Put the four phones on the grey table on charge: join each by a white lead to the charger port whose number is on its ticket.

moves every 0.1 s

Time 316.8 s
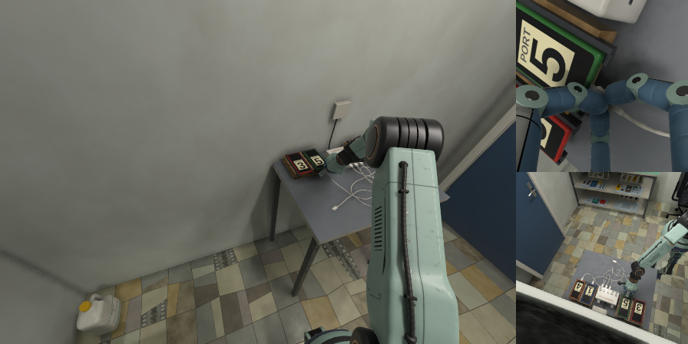C544 R580666422485587547516549414004t500497629i513504632m487505632e566559328

R502500502500487500500
R501500502500488500500
R500501501500498500500
R499501500500507500500
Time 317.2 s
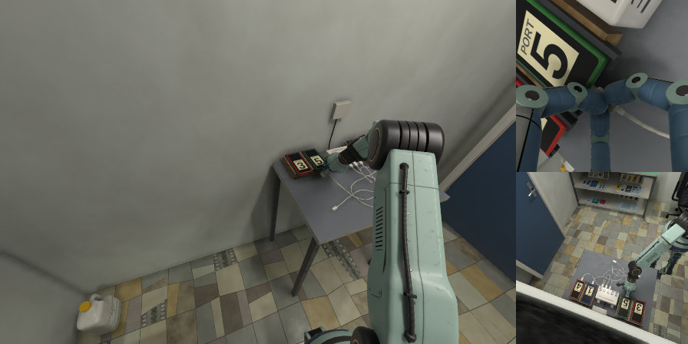C544 R580666423481587545524549416004t500497629i513504632m487505632e568561329

R498500500500507500500
hold
hold
R500501500503500502500
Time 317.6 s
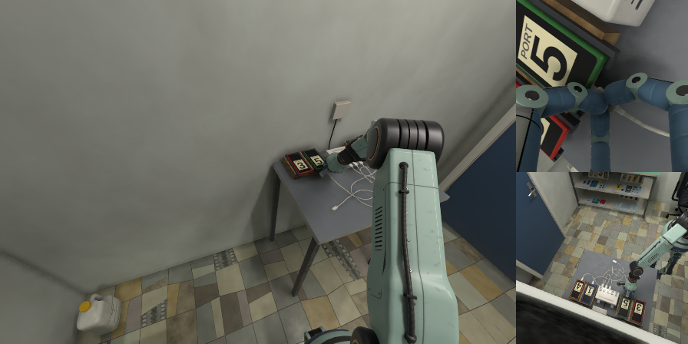C544 R579666423482587546520549415004t500497629i513504632m487505632e567560329

R500501500506501504500
R500501500508501505500
R500501500509500506500
R500502499511499506500
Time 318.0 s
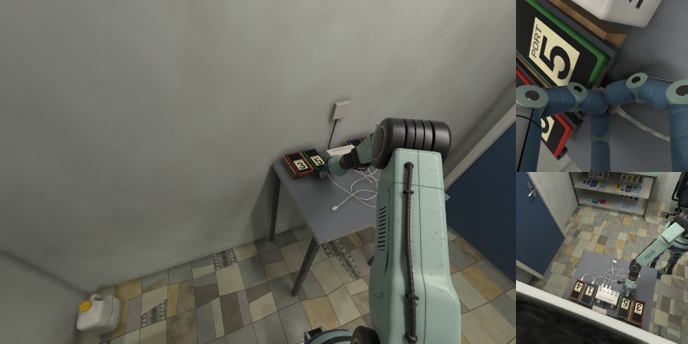C544 R579666423476579557515561422004t500497629i513504632m487505632e569560328

R500503499512498505500
R501502500509499503500t500496501i495500497m505500497
R501501502t500489503i500503499m500503499
Rt500485503i504506500m496505500
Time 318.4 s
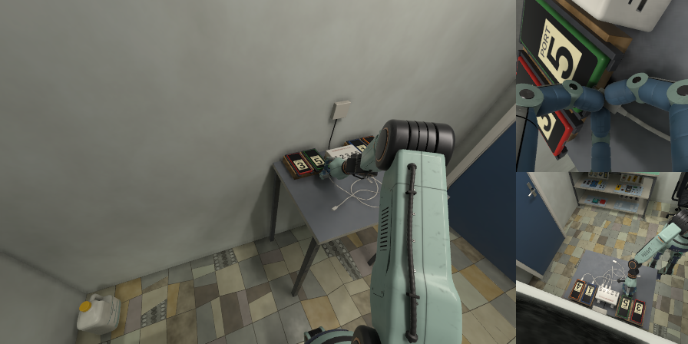C544 R579667423473571565514569429010t500490631i513505632m487507632e571561328

R499500501t500487502i505506501m495504501
R499499501i505505501m495503501
Ri502502501m498501501
R500498499501500499500
